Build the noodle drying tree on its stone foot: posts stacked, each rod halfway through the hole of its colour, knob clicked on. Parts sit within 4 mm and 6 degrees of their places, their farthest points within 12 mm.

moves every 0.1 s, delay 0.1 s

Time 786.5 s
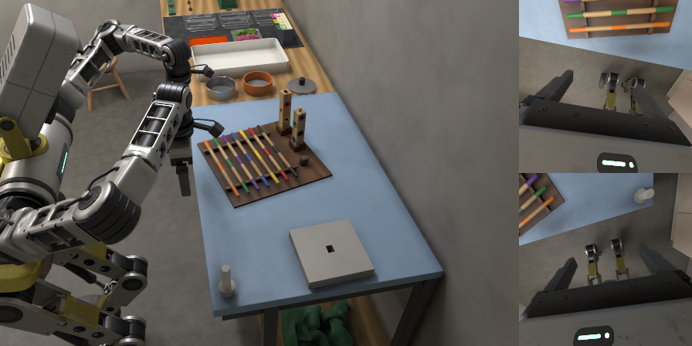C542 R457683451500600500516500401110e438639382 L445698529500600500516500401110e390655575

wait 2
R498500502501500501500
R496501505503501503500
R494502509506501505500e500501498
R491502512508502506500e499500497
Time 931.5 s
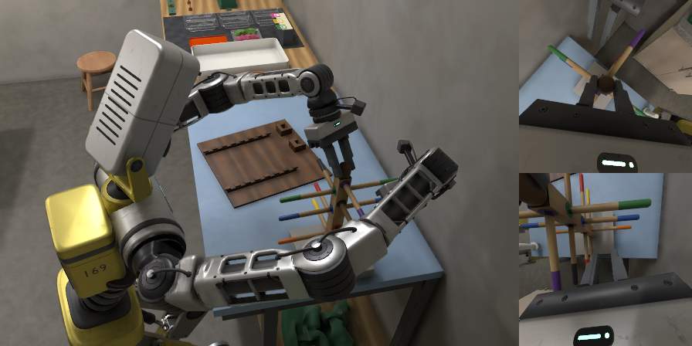C542 R571687430483590539592500540020e527649362 L549673444534584458422501437030e474657501

R500501500 L500500500500500500500
hold
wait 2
R501498499 L500500500500500500524
R501495498
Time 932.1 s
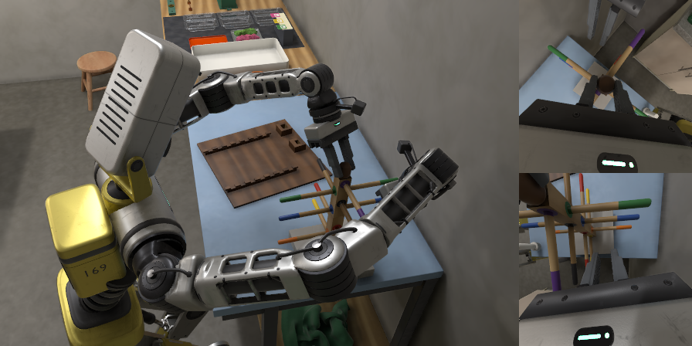C542 R571687430483590539592500540020e527649362 L549673444534584458422500437030e474657501

R502490496 L499497502
R502486494500500500530 L497492504
R503482492 L492483510
R503480491 L486477515
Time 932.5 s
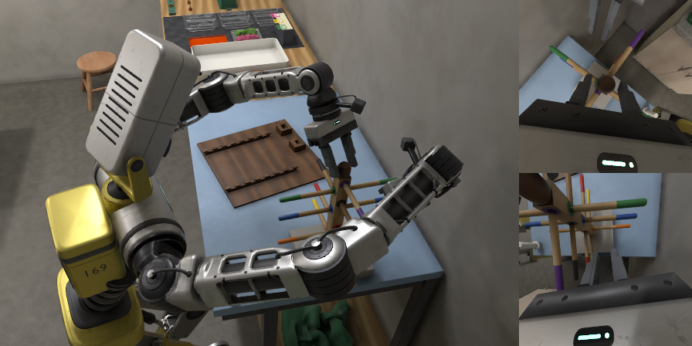C542 R572683428483590539592500540023e527648362 L549671445534584458422500437054e474656501

R503481492 L481472520
R503484494 L477470522
R502488495 L476472522
R501493497 L478477520
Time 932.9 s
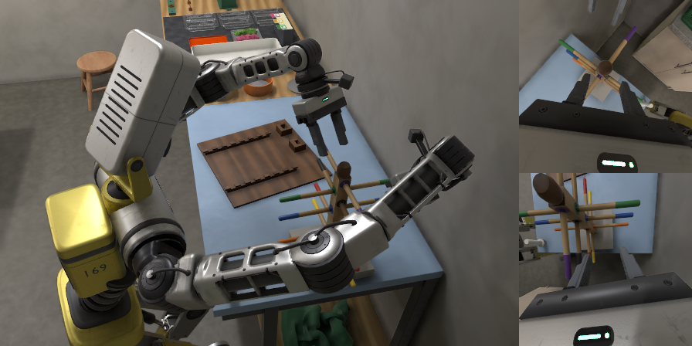C542 R574675425483590539592500540050e526646364 L541660452534584458422501437054e469651507

R500497499 L484484514
L490491508
R501500500 L496496504501500500500
L499499501
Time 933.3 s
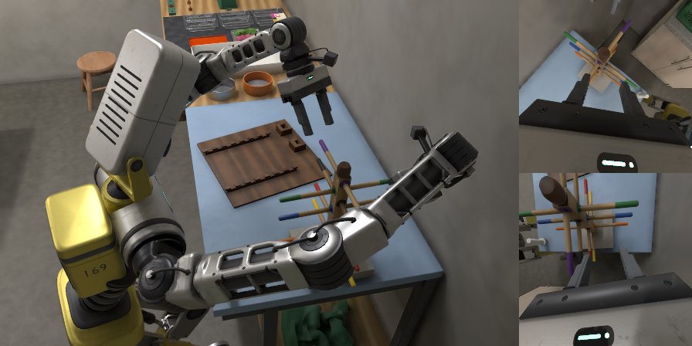C542 R574673424483590539592500540050e526646365 L534653458534584458422500437054e465649512

hold
hold
hold
hold
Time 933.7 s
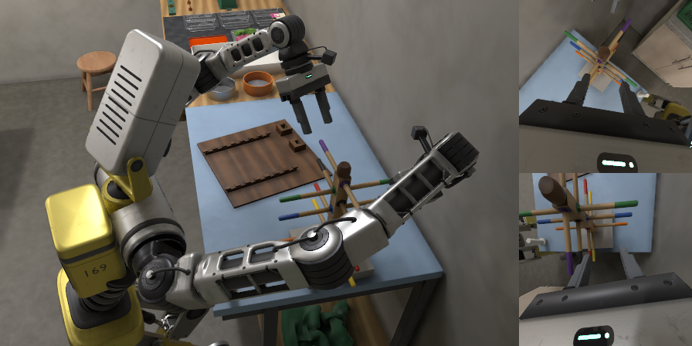C542 R574673424483590539592500540050e526646365 L534652459535584459422501437054e465649512

hold
hold
hold
hold
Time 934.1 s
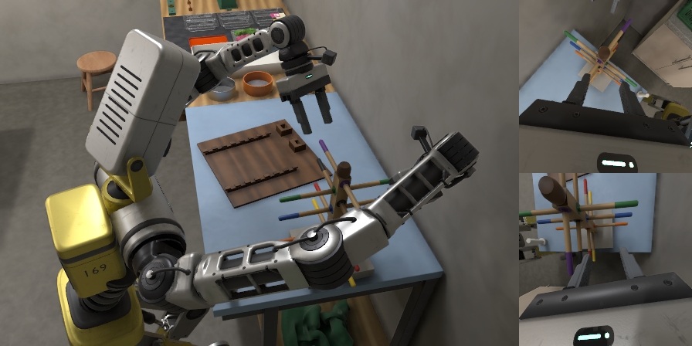C542 R574673424483590539592500540050e526646365 L534652459534584459422501437054e465649512

hold
hold
hold
hold
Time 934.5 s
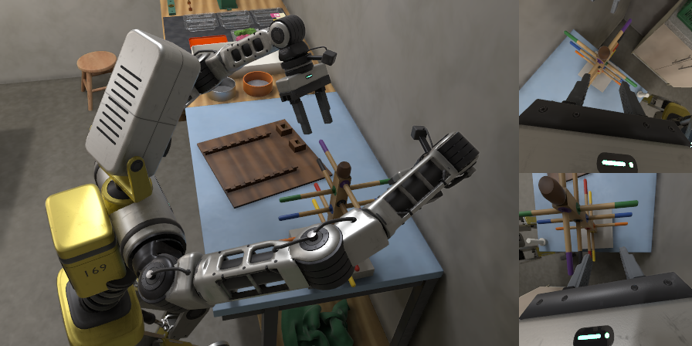C542 R574673424483590539592500540050e526646365 L534652459534584459422501437054e465649512

done
